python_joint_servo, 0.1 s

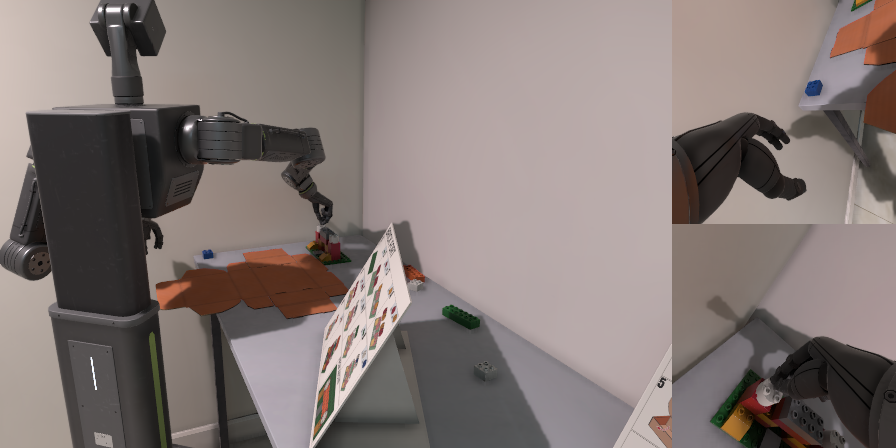R joints 82 23 -112 57 57 -68 103, 668 -251 99, 1 0 -100, 61 -79 1, 0, tips 12 38 104, 20 41 104, 4 40 104, -9 34 53, -17 33 47. L joints -25 13 -6 140 1 -77 14, 340 200 68, 0 0 -100, -100 0 0, 49, tips 13 -8 104, 20 -70 106, 5 -70 105, -8 -34 55, -18 -33 50. Torso joints 761. Base. Camera -956 -765 570, 93 26 -27, 27 -96 0
right.servo_j([1.435, 0.404, -1.946, 0.993, 0.995, -1.185, 1.794])
right.gripper.move(0.000)
right.move_thumb(0.012, 0.038, 0.104)
right.move_index(0.020, 0.041, 0.104)
right.move_middle(0.004, 0.040, 0.104)
right.move_ring(-0.009, 0.034, 0.053)
right.move_little(-0.017, 0.033, 0.047)
left.servo_j([-0.428, 0.234, -0.099, 2.435, 0.021, -1.349, 0.250])
left.gripper.move(0.049)
left.move_thumb(0.013, -0.008, 0.104)
left.move_index(0.020, -0.070, 0.106)
left.move_middle(0.005, -0.070, 0.105)
left.move_ring(-0.008, -0.034, 0.055)
left.move_little(-0.018, -0.033, 0.050)
torso.move(0.761)
base.move(0.000, 0.000, 0.000)

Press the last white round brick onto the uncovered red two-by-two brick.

right.servo_j([1.414, 0.390, -1.948, 0.962, 0.999, -1.171, 1.785])
right.move_thumb(0.014, 0.052, 0.098)
right.move_index(0.018, 0.036, 0.102)
right.move_middle(0.005, 0.034, 0.101)
right.move_ring(-0.009, 0.034, 0.051)
right.move_little(-0.017, 0.033, 0.046)
left.servo_j([-0.419, 0.233, -0.101, 2.432, 0.020, -1.356, 0.249])
left.move_thumb(0.013, -0.009, 0.104)
left.move_middle(0.006, -0.070, 0.105)
torso.move(0.760)
